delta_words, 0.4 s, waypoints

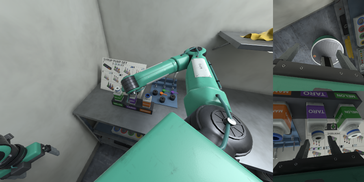R -29 448 469, 1 77 63, -100 -1 3, 53. L -422 511 65, 0 100 0, 77 0 64, 110. Base. Head -40 44. Camera 630, 0 70 72, 100 0 0

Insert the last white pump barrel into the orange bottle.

R right 34 up 66 away 20 tipnear 9 cw 21 tipleft 2 L right 0 B500500500
